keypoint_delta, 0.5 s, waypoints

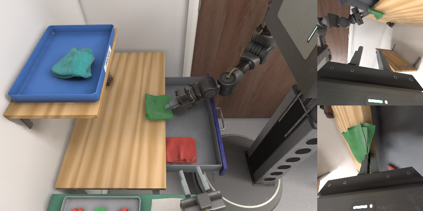R 26 786 599, -82 57 -7, 57 82 5, 4. L 80 620 223, -24 9 97, -97 0 -24, 42. Base. Camera 1557, -2 79 61, 100 2 0

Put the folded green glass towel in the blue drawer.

R504501499504506501499499501 L500499500 B500500500
